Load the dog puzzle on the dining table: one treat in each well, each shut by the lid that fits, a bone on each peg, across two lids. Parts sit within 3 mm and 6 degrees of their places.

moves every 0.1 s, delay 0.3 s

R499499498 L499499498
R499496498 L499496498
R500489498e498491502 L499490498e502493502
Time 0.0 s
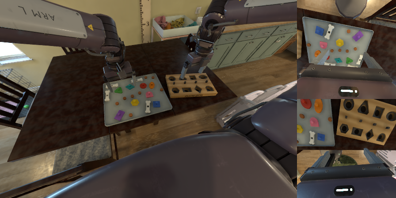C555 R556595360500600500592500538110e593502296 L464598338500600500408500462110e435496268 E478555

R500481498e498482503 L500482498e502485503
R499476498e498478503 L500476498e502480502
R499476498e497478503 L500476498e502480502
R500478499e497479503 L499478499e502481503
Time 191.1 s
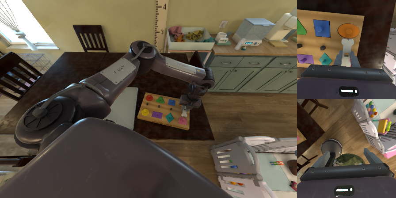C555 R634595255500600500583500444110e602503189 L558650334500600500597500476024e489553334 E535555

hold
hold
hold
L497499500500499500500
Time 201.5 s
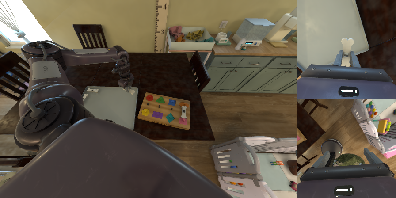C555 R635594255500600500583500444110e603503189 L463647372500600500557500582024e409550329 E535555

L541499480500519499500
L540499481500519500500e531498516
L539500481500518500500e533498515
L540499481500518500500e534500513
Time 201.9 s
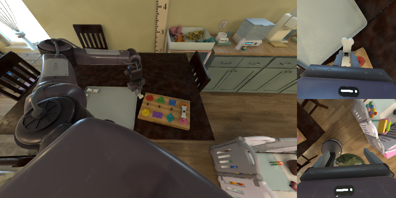C555 R635594255500600500583500444110e603503189 L483647363500600500581500559024e418551335 E535555

L540499480500519499500e534500512
L540499480500519499500
L540499481500518500500
L540499481500518500500
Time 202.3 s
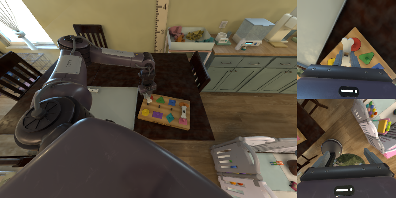C555 R635595255500600500583500444110e603503189 L499647356500600500593500537024e432550341 E535555

L540499480500518500500
L539500480500519500500
L539500481500519499500
L538501482500518499500e541498497
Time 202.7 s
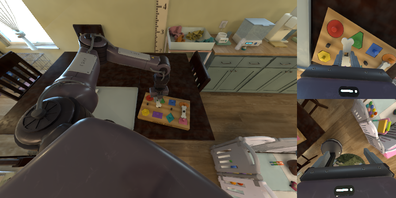C555 R635594255500600500583500444110e603503189 L517647348500600500599500510024e448550344 E535555

L531504484500516500500
L523506488500512500500
L513508493500507499500
L505507497
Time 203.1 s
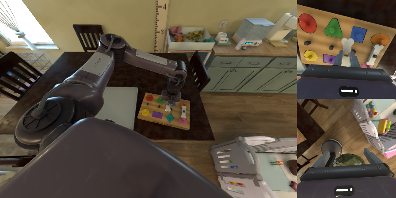C555 R635595255500600500583500444110e603503189 L533648341500600500599500483024e465550343 E535555

hold
hold
hold
hold
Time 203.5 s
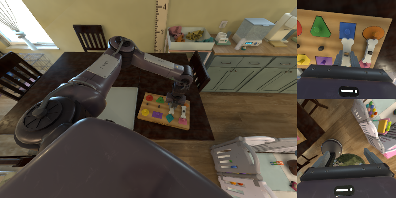C555 R635595255500600500583500444110e603503189 L537651339500600500597500477024e469552342 E535555

hold
hold
L498500500
L497500501
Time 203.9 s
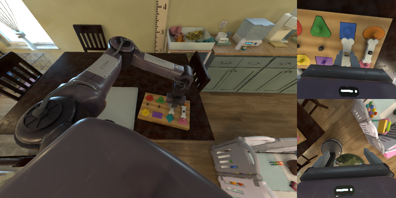C555 R635595255500600500583500444110e603503189 L537651339500600500597500477024e469552342 E535555

hold
hold
hold
L499500499
L498501499
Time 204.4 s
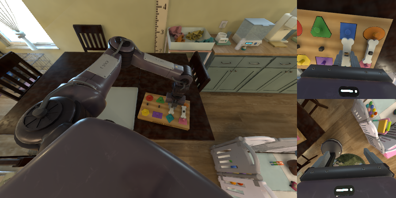C555 R635595255500600500583500444110e603503189 L537651339501600500597500477024e469552342 E535555

L498502499
L498504500
L498505500
L498505499
L499504499
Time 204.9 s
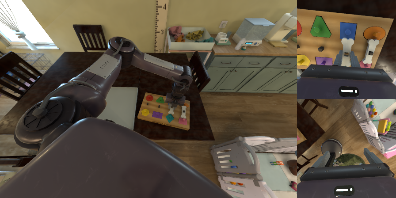C555 R635595255500600500583500444110e603503189 L537652339501600500597500477024e469553342 E535555

L499504500
L498505500
L498505500
L499504499
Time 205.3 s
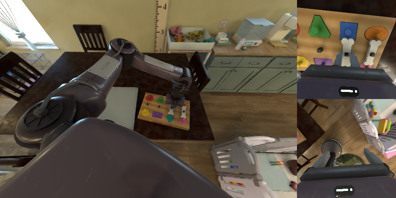C555 R635595255500600500583500444110e603503189 L537654339500600500597500477024e470554342 E535555

L499504499
L498504500
hold
hold
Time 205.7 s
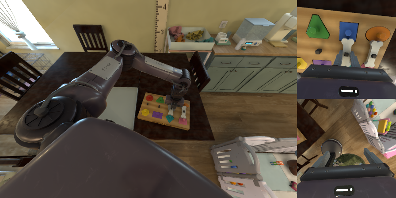C555 R635595255500600500583500444110e603503189 L537657339500600500597500477024e470555342 E535555

L498500500500500500512
hold
hold
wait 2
L499500499
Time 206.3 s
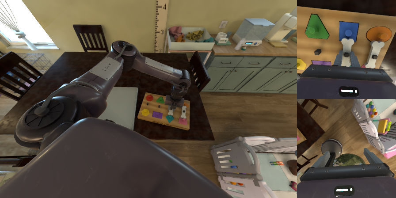C555 R635595255500600500583500444110e603503189 L537657339500600500597500477024e470556342 E535555

L498493499
L496480500
L485475504500497500500
L468480509500492500500
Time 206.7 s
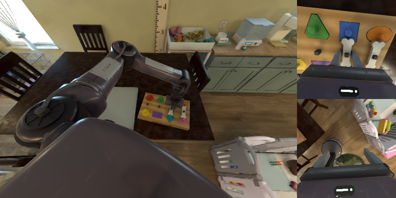C555 R635595255500600500583500444110e602503189 L537657339500600500597500477036e470555342 E535555

L455487513500487500500
L449494515500486500500
L447498516500486500500e454495500
L448500516500486500500
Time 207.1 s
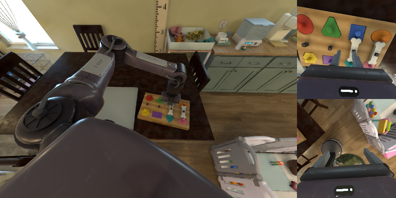C555 R634595255500600500583500444110e602503189 L525648343500600500599500488036e456551344 E535555

L449500515500487500500
L448500515500487500500
L448499515500486500500
L448499515500486501500
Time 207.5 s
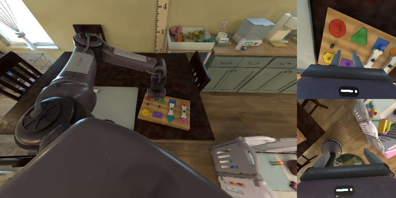C555 R635594255500600500583500444110e603503189 L503648349501600500600499509036e435550341 E535555

L449500515500486501500
L449500516500487500500
L448500516500487500500
L449500515500486500500
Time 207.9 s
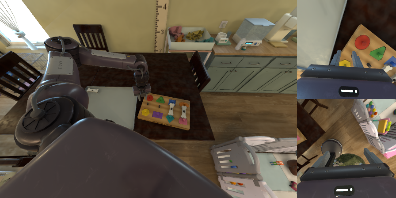C555 R635594255500600500583500444110e603503189 L480648356500600501595500530036e416550334 E535555

L449499514500486500500
L449499515500486500500
L449499515500486501500
L449499515500487501500
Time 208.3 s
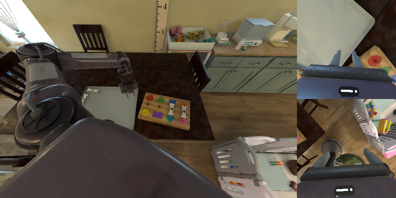C555 R635594255500600500583500444110e603503189 L458648363501600500587499549036e402551323 E535555

L449500515500487500500
L449500515500486500500
L449499515500486500500
L449499515501486500500
